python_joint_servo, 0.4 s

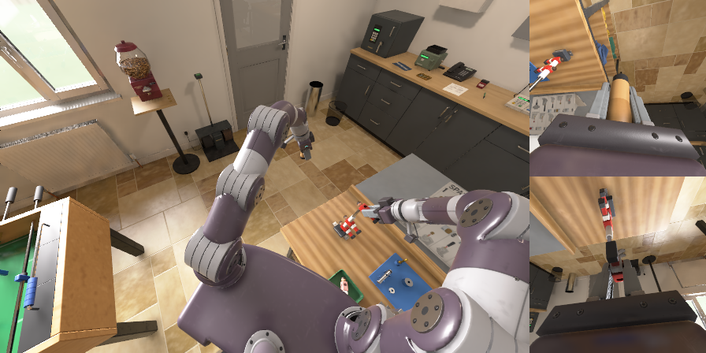R joints 14 10 54 83 53 35 -115, 473 -187 303, 26 41 -87, -83 56 1, 22. L joints 0 58 -6 72 23 45 -69, 633 124 327, 21 -28 -94, 81 59 0, 31. Torso joints 939. Base. Camera 10 33 956, 53 27 -80, 44 -90 0
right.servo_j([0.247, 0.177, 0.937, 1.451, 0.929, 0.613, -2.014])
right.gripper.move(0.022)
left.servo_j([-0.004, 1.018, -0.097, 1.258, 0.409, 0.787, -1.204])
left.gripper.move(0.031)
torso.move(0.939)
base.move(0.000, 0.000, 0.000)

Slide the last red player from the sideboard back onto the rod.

right.servo_j([0.232, 0.253, 0.930, 1.378, 0.946, 0.607, -2.008])
right.gripper.move(0.012)
left.servo_j([-0.003, 1.014, -0.096, 1.263, 0.411, 0.786, -1.206])
left.gripper.move(0.021)
